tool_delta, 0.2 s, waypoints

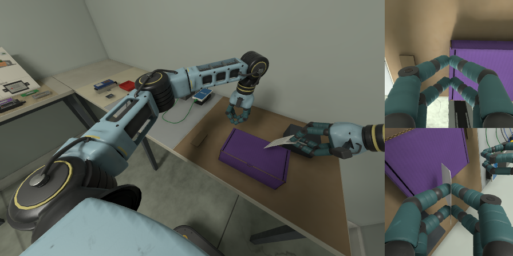R 340 321 261, -42 72 55, -38 -69 61, 0, tips 19 -3 129, 19 8 130, -19 8 130, -19 -3 129. L 185 369 415, 0 100 0, 84 0 -54, 0, tips 18 6 130, 19 -7 130, -19 -4 130, -19 9 130. Base. Camera 511, 0 72 70, 100 0 0

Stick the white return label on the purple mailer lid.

R530518546473529471501t500509495i500483492m500483492r500514492 L499500500t500497499i500504499m500503499r500497499 B500500500
